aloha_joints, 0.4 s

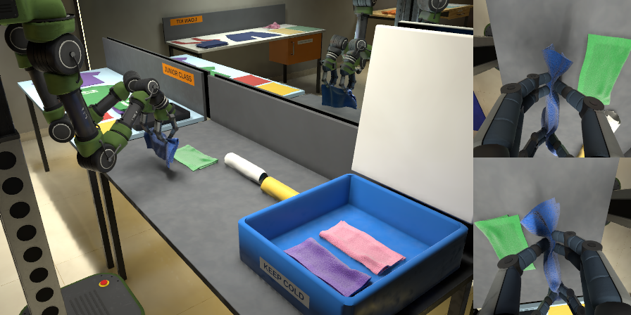R joints -27 6 118 -16 -91 -158, 477 -47 974, -7 -1 -100, -100 0 7, 1, tips 0 -11 144, 12 8 146, -12 8 146. L joints -22 3 121 -13 -90 -162, 476 86 973, -7 0 -100, 100 0 -7, 2, tips 0 10 145, 12 -10 147, -12 -10 147. Torso joints 668. Base. Camera -206 -1568 1644, 51 75 -42, 82 -57 -4
[-0.378, 0.060, 2.115, -0.220, -1.575, -2.827, 0.02, 0.000, 0.010, 0.145, 0.012, -0.010, 0.147, -0.012, -0.010, 0.147, -0.476, 0.107, 2.062, -0.276, -1.593, -2.759, 0.01, 0.000, -0.011, 0.144, 0.012, 0.008, 0.146, -0.012, 0.008, 0.146, 0.668, 0.000, 0.000, 0.000]

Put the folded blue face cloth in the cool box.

[-0.454, 0.134, 2.201, -0.282, -1.713, -2.814, 0.00, 0.000, -0.016, 0.131, 0.012, 0.010, 0.136, -0.012, 0.011, 0.137, -0.436, 0.133, 2.205, -0.269, -1.717, -2.837, 0.00, 0.000, 0.012, 0.132, 0.012, -0.010, 0.137, -0.012, -0.010, 0.137, 0.668, 0.000, 0.000, 0.000]
